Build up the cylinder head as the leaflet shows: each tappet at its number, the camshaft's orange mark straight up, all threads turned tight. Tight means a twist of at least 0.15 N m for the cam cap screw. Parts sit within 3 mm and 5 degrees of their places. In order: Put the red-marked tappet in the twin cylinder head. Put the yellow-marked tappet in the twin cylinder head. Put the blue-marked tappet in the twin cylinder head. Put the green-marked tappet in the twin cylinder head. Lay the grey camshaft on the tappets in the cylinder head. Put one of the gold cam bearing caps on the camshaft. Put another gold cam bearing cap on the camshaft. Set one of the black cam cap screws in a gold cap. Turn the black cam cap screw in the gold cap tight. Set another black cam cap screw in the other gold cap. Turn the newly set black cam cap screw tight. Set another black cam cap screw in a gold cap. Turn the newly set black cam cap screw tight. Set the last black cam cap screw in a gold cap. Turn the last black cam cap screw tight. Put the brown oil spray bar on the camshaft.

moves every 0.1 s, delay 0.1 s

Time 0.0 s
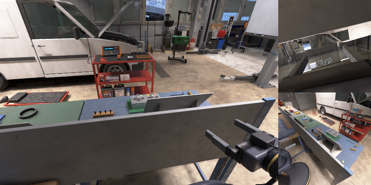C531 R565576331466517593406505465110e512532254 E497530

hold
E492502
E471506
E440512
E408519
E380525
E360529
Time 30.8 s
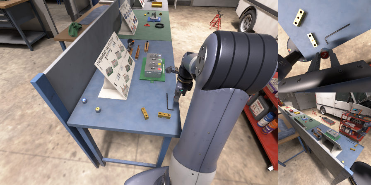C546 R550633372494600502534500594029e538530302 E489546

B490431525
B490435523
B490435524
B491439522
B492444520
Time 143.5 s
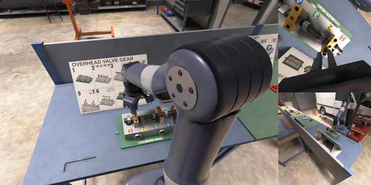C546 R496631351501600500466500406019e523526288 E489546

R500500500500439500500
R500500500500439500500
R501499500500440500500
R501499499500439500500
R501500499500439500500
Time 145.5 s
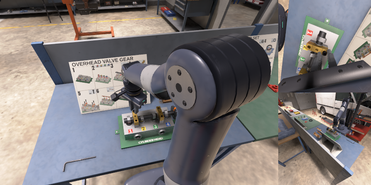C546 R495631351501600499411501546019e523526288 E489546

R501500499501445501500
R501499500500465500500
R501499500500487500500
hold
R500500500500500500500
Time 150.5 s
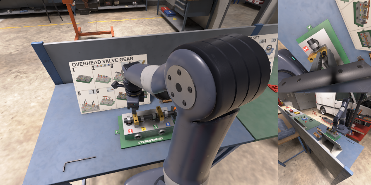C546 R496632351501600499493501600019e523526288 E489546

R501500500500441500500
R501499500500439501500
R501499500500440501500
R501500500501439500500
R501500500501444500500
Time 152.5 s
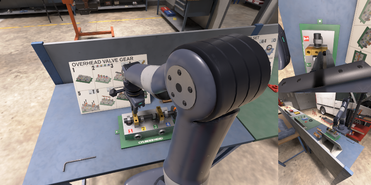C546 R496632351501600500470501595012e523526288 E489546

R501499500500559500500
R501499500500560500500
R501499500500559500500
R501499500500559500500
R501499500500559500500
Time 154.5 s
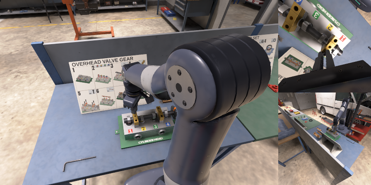C546 R496632351501600499451500413011e523526288 E489546

R501499501500530500500
R501498501500529500500
R501498501500518500500
hold
hold
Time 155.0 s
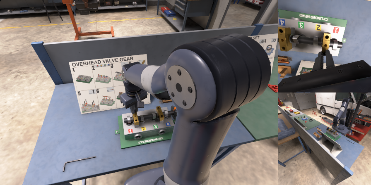C546 R496632351501600499418500442011e523526288 E489546

R501498501500494500510
R501498501501485500508
R501499500501469500500
R500500499500454500500
R500500499500446500500
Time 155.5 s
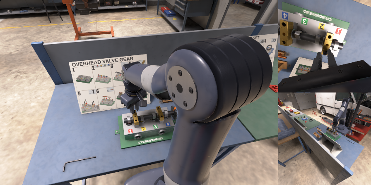C546 R496632351501600500440500420019e523526288 E489546

R501500500500444500500
R501500500500445500500
R501500500500447500500
R501500499500446500500
R501499499500445500500
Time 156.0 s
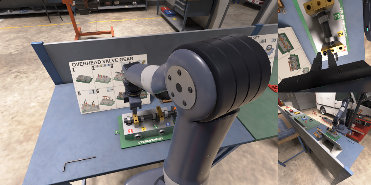C546 R496632351501600500538499407019e523526288 E489546

R500499500500446500500
R500499500500448500500
R501500500500467500500
hold
hold
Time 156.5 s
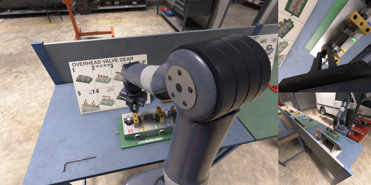C546 R496632351501600500593499462019e523526288 E489546

R500500499500500500500
R500500499500501500481
R501499500500506500500
R501499500500512500500
R501499500500521500500
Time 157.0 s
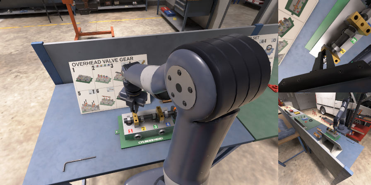C546 R496632351501600500590499457011e523526288 E489546

R501499500500529500500
R501499500500534500500
R501499500500535500500
R501499500500534500500
R501499500500533500500
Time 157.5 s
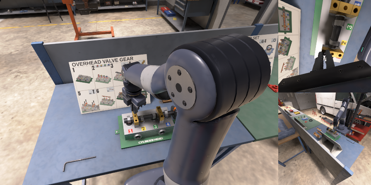C546 R496632351501600499553499415011e523526288 E489546

R501499500500525500500
R501500500500492500500
hold
hold
hold
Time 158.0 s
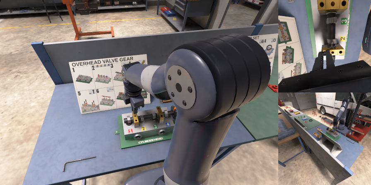C546 R496632351501600500543499410011e523526288 E489546

hold
R500500500500500500510
R500500500500500500508
hold
R501499499
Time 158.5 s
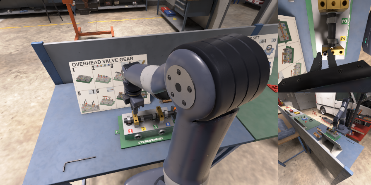C546 R495632351501600499544499410019e523526288 E489546

R501498499
R501495499
R502491500500499500500
R505485502500497500500
R512480504500494500500
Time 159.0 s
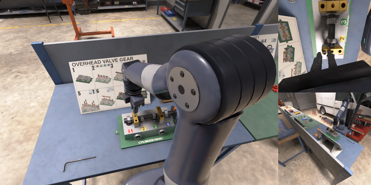C546 R496628351501600499545499411019e524525286 E489546

R524479508500488500500
R537482512500480500500
R549488517500470500500
R556494520500463500507
R561500522501457500500
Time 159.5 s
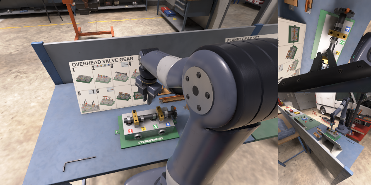C546 R514620357501600499574499433019e528525284 E489546

R562504521501455500500
R562507521501452499500
R561510521501451499500
R561514521501450499500
R562517521501450498500
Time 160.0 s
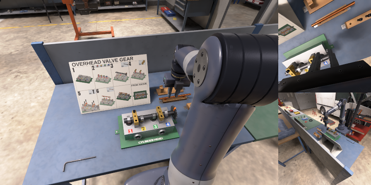C546 R549624369499600500597501523026e536528296 E489546

R560520520501452498500
R557523519500455499500
R555527519500458499500
R550529518501463499500
R541529514501471499500
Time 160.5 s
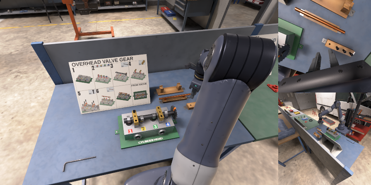C546 R577635378499600499555501583026e547535310 E489546

R529526509501480499500
R517519505501489499500
R507511502501495499500
R502504501
hold
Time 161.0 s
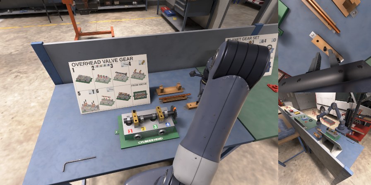C546 R588646382500600500531500595026e555542319 E489546

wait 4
R499499500
hold
hold
R500502499
R500505499
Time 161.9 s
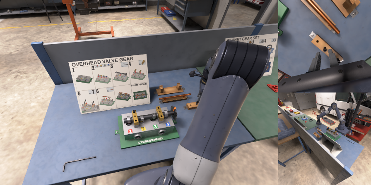C546 R588646382500600500531500595026e555542319 E489546

R501509499500501500500
R501512499
R501513499
R500512499
R500509499
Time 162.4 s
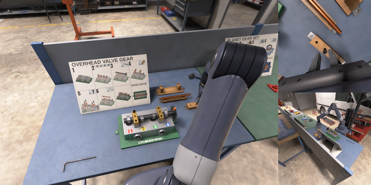C546 R588651382500600500532500595026e557545322 E489546

R500505499
R500501500
hold
R500499500500500499474
hold
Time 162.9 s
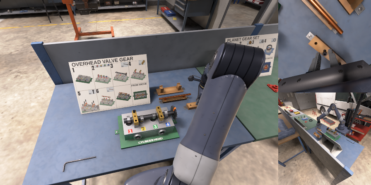C546 R588653382500600500532500595026e557545322 E489546

R499499499500500500500
hold
hold
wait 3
R500497499
R500494499
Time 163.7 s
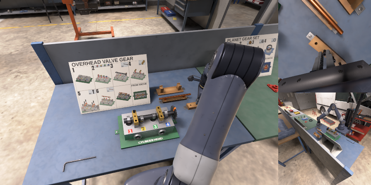C546 R588653382501600500532500595012e557545322 E489546

R500488500
R500482500
R499477499500499500500
R497473497500498500500
R492471495500494500500
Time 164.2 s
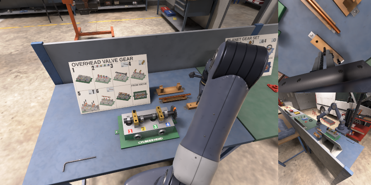C546 R588646382501600500532500595012e555542319 E489546

R487468492500489500500
R478467486500481500500
R469465481499474500500
R461466477499467500500
R456470474500462500500
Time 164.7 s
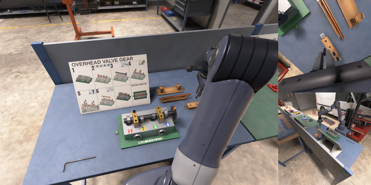C546 R577627376501600500498500600012e545532304 E489546

R452475471500459500500
R450479469499457500500
R449485468499457501500
R449492467499458501500
R449499467500461501500
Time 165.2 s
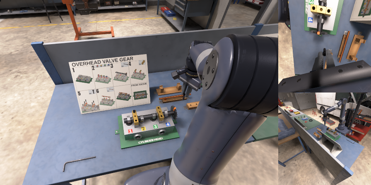C546 R553617362501600500434501575012e535525287 E489546

R452504468500466501500
R460509472499472500500
R469512478499479500500
R481511486500488501500
R491507493500495501500
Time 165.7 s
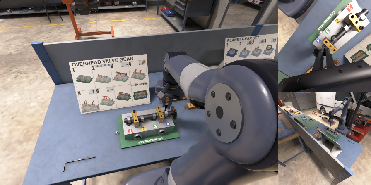C546 R529620346502600500403502525012e531524271 E489546

R496504497
hold
hold
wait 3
R501500500
R502500500
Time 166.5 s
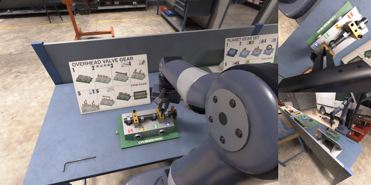C546 R528622345501600500403501522012e531524271 E489546

hold
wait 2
R500501500
R500502500
R500503499
R500504499
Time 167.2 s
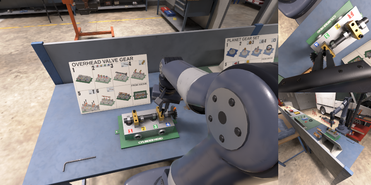C546 R528622345501600500403501522012e531524271 E489546

R500505499
R501506499
R501505500
R500505500
R500505499
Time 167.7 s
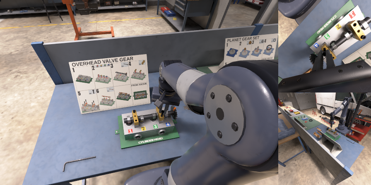C546 R528625345501600500402501522012e531524273 E489546

R501505499
R501505500
R501505500
R500505500
R500505500
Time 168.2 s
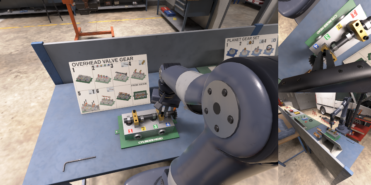C546 R528628344501600500402501522012e531524275 E489546

R501505500
R501505499
R500505499
R500505500
R501503500
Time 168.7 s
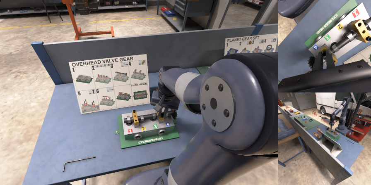C546 R528631344501600500402501522012e531524276 E489546

hold
hold
R501503500500525500500
R501503500500550500500
R501503500500560500500
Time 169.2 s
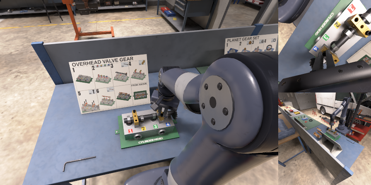C546 R528631345501600500416501554012e531524276 E489546

R501502500500561500500
R501502500500560500500
R501502500500561500500
R501502500500561500500
R501501500500560501500
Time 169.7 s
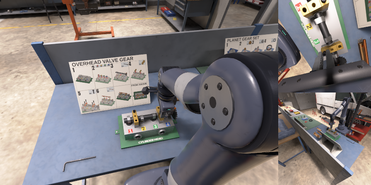C546 R528631344501600500513500599012e531524276 E489546

R501501499500561501500
R501501499500561500500
R500501499499561500500
R500501499499560500500
R500501500500561500500
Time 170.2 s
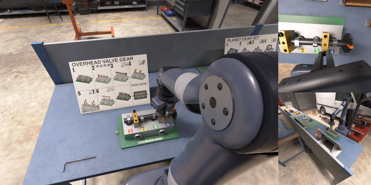C546 R528631344501600500591499542012e531524276 E489546

R500501500500561501500
R500501500500560501500
R500501500500561500500
R501501500500561500500
R501501500500561501500
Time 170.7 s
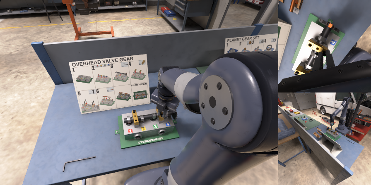C546 R528631344501600500577499436012e531524276 E489546

R500501500500560501500
R500501500500562500500
R500501500500560500500
R500501500500560500500
R500501500500561500500
